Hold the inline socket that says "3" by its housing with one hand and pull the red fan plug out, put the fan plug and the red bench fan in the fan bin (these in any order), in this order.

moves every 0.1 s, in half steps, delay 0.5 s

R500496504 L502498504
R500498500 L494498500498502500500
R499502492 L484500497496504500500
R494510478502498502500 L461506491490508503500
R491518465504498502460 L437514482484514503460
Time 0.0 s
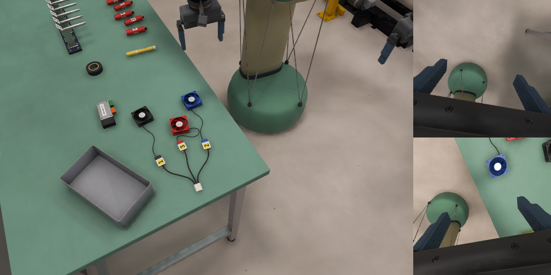C557 R494662444500600500405500469110e425568544 L642665427500600500405500469110e745625499

R487526451504498502460 L416518476480520503460
R484532437504496502460 L400520473478524504460e441518456
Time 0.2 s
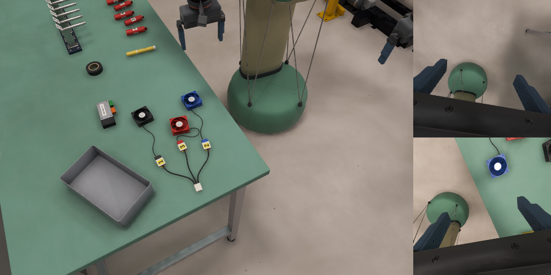C557 R494662444500600500405500469110e425568543 L641665427500600500405500470110e745625498

R481534431506494504462 L396520473476524506460e439514458
R481536429506494504500e504558410 L394518473474524506464e435516458
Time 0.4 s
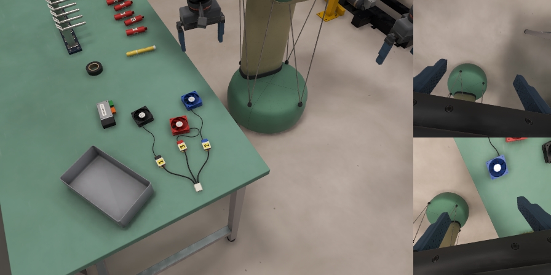C557 R494663441500600501405500468110e425569540 L637666425499600496404498472110e743626497

R485534433506496504500e498572416 L402516475476522506500e435522460
R486526439504496504500e501564426 L412512478478520506500e441520466
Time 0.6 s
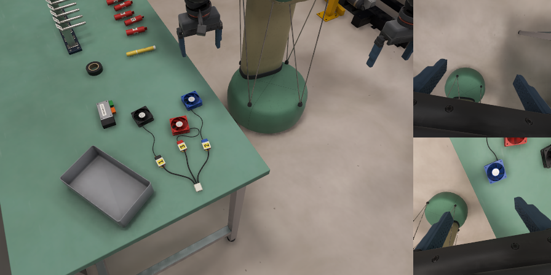C557 R492666436499600503405500468080e424573535 L628668422498599489402495480088e737628492

R486528447504496502500 L421516482480520505500e448522472
R486524447504496502500 L419512484480520503500
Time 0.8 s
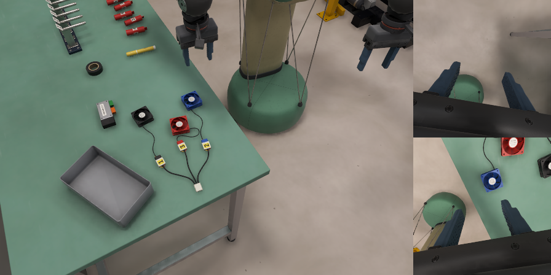C557 R490671428498600506406500466042e424579527 L617671419495598482401493489070e731629488

R486526447504496502500e539486429 L421512482480518503500
R486528445504498504500e565446419 L418514480480518505500
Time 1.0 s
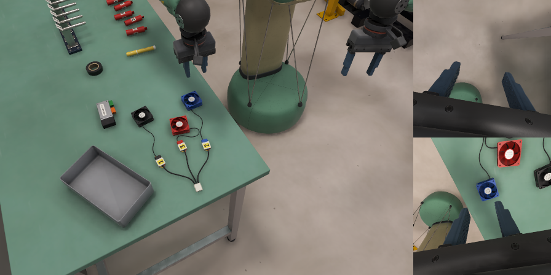C557 R488675419497600508407500464042e424585518 L605673416491596474400490499070e724630484

R486528437504496504500e582432410 L410514476478520506500
R485532431504496502500e576466406 L402516475476524506500
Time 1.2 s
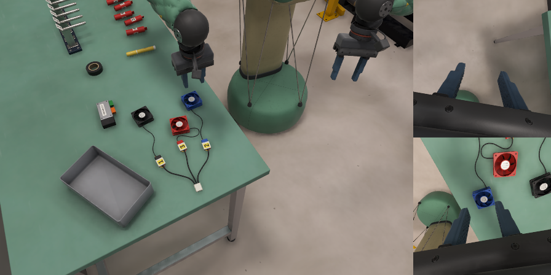C557 R486678413496599511407500463042e425589513 L596675413487594468401489507034e719632481

R483538433504496502500e562502409 L394518475474524506500
R482544439502496502500 L392518475474524506500
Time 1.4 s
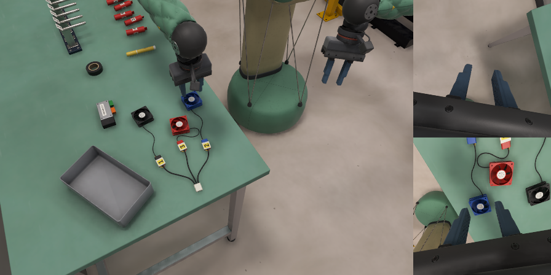C557 R484682407495599513408500461042e428589507 L587677411484591462402489514034e714633478

R483548451502496502500 L390516476474524506500e422530479
R485552463 L392516475474524506500e421528482
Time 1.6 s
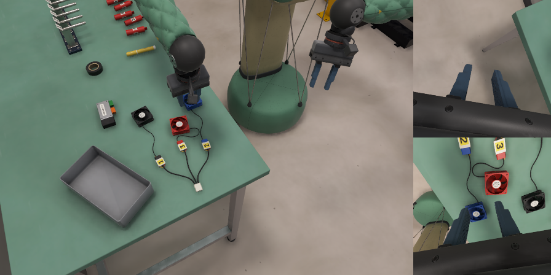C557 R482685400494599515408500460042e436581498 L577679408479588457403488523034e707635476

R492548474 L394514477474524506500e421538486
R495544484 L394516477474526506500e417542488
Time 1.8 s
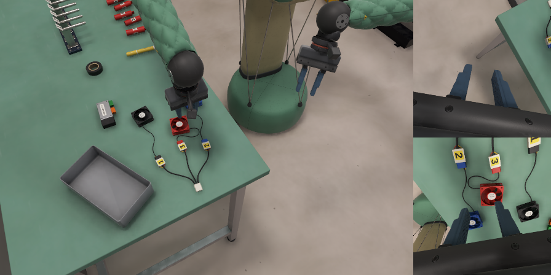C557 R481690392493598517409500459042e442580490 L566681405474583451406489532034e700638473

R497532492 L406514479476522506500e425530491
R498522498 L421510484480518505500
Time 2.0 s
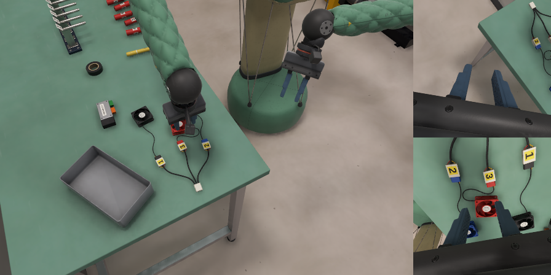C557 R479696386492598519409501458042e446583483 L553684402467578447410491542034e692640471

R498508502500500502500 L443506490486514503500
R500500502 L468502494490508503500
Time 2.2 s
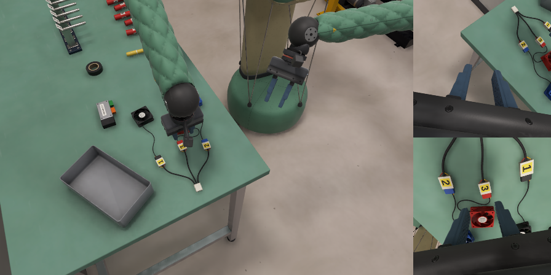C557 R477702382492598519410500457042e448585479 L541686399461572443414494551034e684643469

hold
L500498502
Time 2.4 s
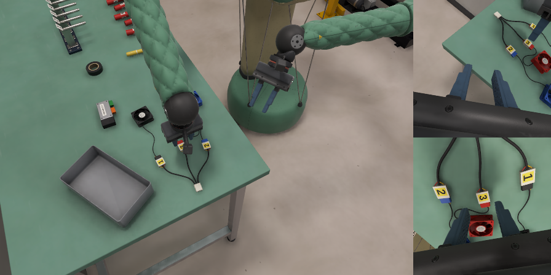C557 R477706381492598519410500457042e449587477 L531688396455567441419497558034e676646468

R500494504
hold
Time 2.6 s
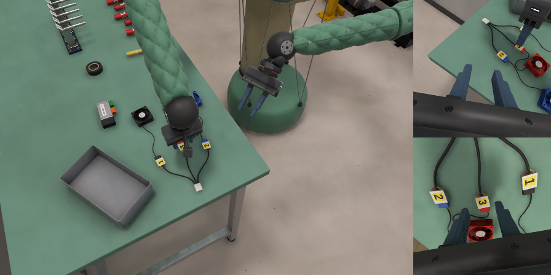C557 R477708381491598519410500457042e450588476 L524689395451563440422499563034e671647468

L500496502
hold
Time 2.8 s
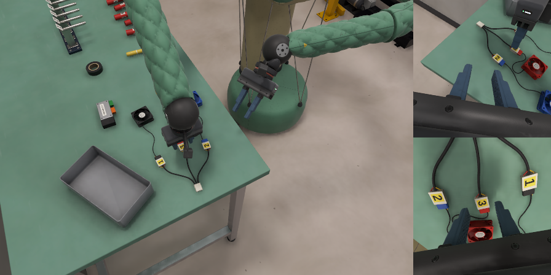C557 R477708380491598519410500457042e450588476 L522689394450561439423500564034e670649468

R502492504 L502494504
R502490506 L502492504
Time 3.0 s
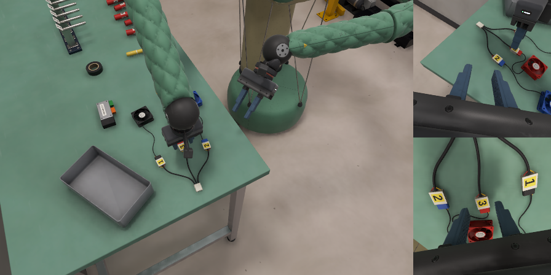C557 R477708381491598519410500457042e450588476 L522689394449561439423500564034e670649468

hold
hold
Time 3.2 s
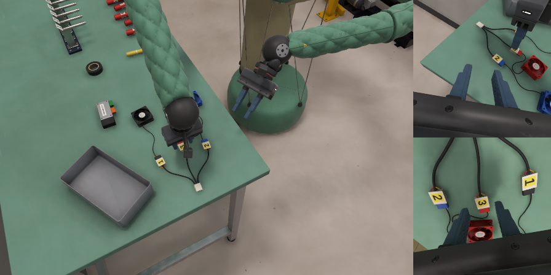C557 R477708381491598519410500457042e450588476 L522689394450561439423500564034e670649468

R500496504
hold
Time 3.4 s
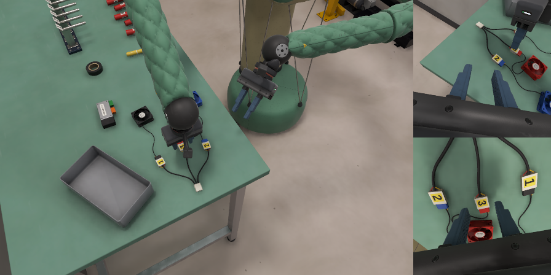C557 R477708381491598519410500457042e450587476 L522689394450561439423500564034e670649468

R500496504
R500500504
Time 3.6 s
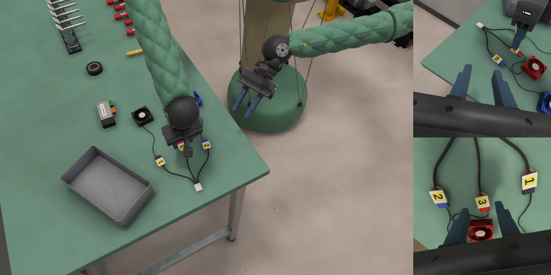C557 R477708381491598519410500457042e450587476 L522689394450561439423500564034e670648468

R500508506
R498518506
R497526508500500498500
R497526508
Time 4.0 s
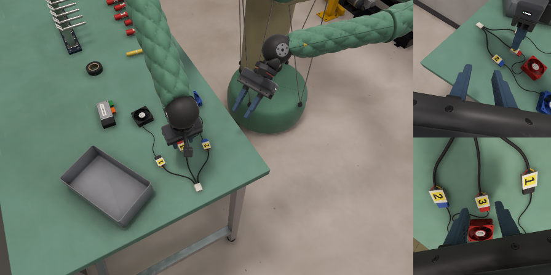C557 R477708381491598519410500457042e450587476 L522689394450561439423500564034e670648468

R497522508
R500514506
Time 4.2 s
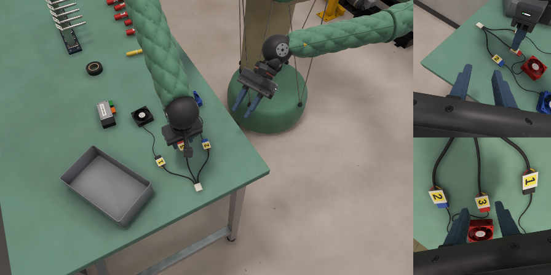C557 R477709381491598519410500457042e450588476 L522689394450561439423500564034e670648468

R500504504498500500460 L502496504
R500496502498500500460
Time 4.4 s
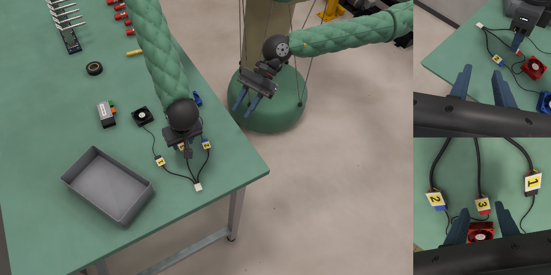C557 R476712382491598519410500457042e449590475 L522689394450561439423500564034e670648468

R500494504500500500462
hold
